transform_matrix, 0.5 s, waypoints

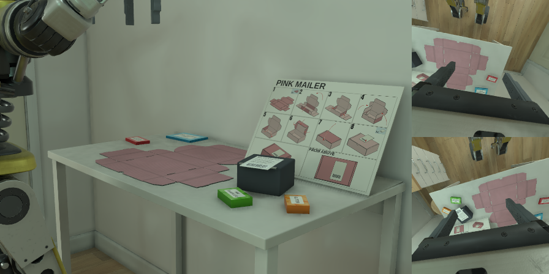R 310 -150 1231, 0 0 -100, 0 100 0, 110. L 303 177 1240, 0 0 -100, 0 100 0, 108. Base. Camera -326 -1181 1172, 62 76 -19, 78 -63 0
right matrix: -1.000 0.000 0.003 0.310 0.000 1.000 0.001 -0.150 -0.003 0.001 -1.000 1.231; gripper: 0.110
left matrix: -1.000 -0.002 0.000 0.303 -0.002 1.000 -0.002 0.177 0.000 -0.002 -1.000 1.240; gripper: 0.108
base: 0.000 0.000 0.000

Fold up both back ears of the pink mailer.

right matrix: -1.000 0.000 0.000 0.301 0.000 1.000 0.002 -0.215 0.000 0.002 -1.000 1.113; gripper: 0.101
left matrix: -1.000 -0.018 0.002 0.379 -0.018 1.000 -0.015 0.175 -0.002 -0.015 -1.000 1.124; gripper: 0.094
